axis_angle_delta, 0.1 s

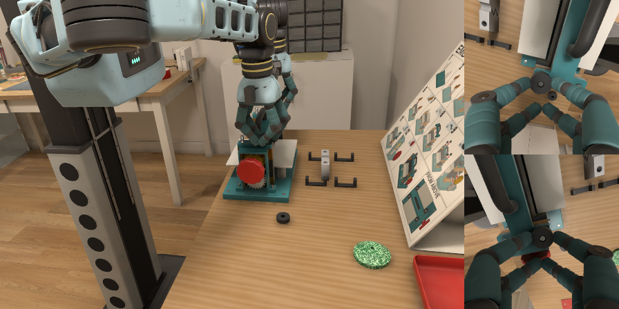R 414 -106 946, 0 0 -100, 97 -22 0, 22, tips 18 -18 131, 19 21 131, -19 6 127, -19 -7 127. L 415 99 945, 0 -1 -100, -97 -23 0, 21, tips 19 18 131, 19 -20 131, -19 -7 128, -19 9 127. Base. Camera 546 -757 1257, -26 85 -46, 96 24 -10

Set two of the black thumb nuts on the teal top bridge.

right position: -1.0 0.6 0.0; rotation: 0.00 0.00 -1.00 35.0; gripper: 0.7; thumb: 0.0 1.1 -0.4; index: 0.0 -1.9 -0.7; middle: 0.0 -0.3 -0.1; ring: 0.0 0.4 -0.2
left position: 1.2 0.0 -0.1; rotation: 0.01 -0.01 -1.00 35.5; gripper: 0.6; thumb: -0.1 -0.6 -0.2; index: 0.2 1.1 -0.3; middle: 0.0 -0.1 0.0; ring: 0.0 0.1 0.1
base: 0.0 0.0 0.0
